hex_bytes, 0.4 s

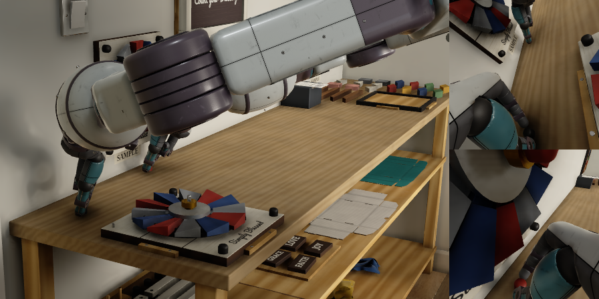R -171 510 1723, -46 88 14, 24 -3 97, 6, tips 22 37 153, 24 73 155, 9 54 85. L -282 509 1415, -21 98 2, 5 3 -100, 8, tips 22 -38 153, 24 -77 155, 9 -55 93. Base. Camera 531, 1 27 96, 100 -2 0

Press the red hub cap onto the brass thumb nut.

800800800800800800FFF800800800800800800800800800800800800800800800FFF8027C980180584A802800800800800800800
